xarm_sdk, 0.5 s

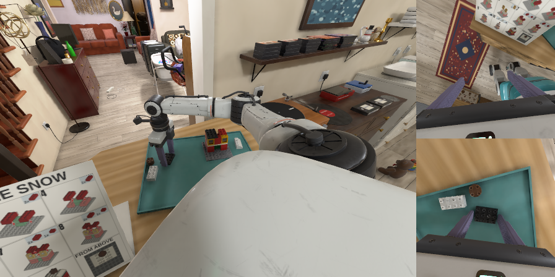R 506 -394 22, 0 1 -100, 31 -95 -1, 71. L 269 258 382, 0 0 -100, 0 -100 0, 128. Base. Head -60 40. Camera 112 -74 532, 38 -66 -65, -87 -50 0
right.set_servo_cartesian([505.7, -394.2, 21.5, -179.5, -0.2, 18.1])
right.set_gripper_position(474)
left.set_servo_cartesian([268.7, 258.5, 382.4, 180.0, 0.0, 0.0])
left.set_gripper_position(850)
base.move(0.0, 0.0, 0.0)
head.move(-60.2, 40.2)

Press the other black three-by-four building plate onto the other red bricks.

right.set_servo_cartesian([505.8, -394.6, 19.3, -179.5, -0.3, 18.1])
right.set_gripper_position(348)
left.set_servo_cartesian([268.5, 258.7, 382.0, 180.0, 0.0, 0.0])
base.move(-0.2, 0.0, 0.0)
head.move(-60.1, 40.2)
